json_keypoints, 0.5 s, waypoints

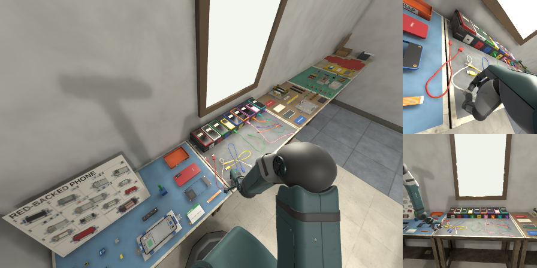R 320 361 22, -2 2 -100, 64 77 0, 0, tips 17 36 106, 19 55 108, 6 44 63. Base. Head 52 50. Camera -12 234 825, 40 51 -77, 79 -62 0
{"arm": {"points": [322.6, 359.2, 142.2, 313.5, 353.7, 22.2, 326.4, 369.0, 22.2], "thumb": [17.2, 36.4, 105.6], "index": [19.5, 55.3, 108.4], "middle": [6.3, 44.2, 63.4]}, "base": [0.0, 0.0, 0.000], "head": [0.908, 0.873]}

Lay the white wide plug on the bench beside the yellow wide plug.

{"arm": {"points": [322.9, 360.7, 120.9, 322.1, 348.8, 1.1, 333.8, 365.8, 1.1], "thumb": [19.2, 50.7, 97.8], "index": [21.4, 41.0, 98.6], "middle": [6.3, 44.3, 63.4]}, "base": [0.0, 0.0, -0.001]}
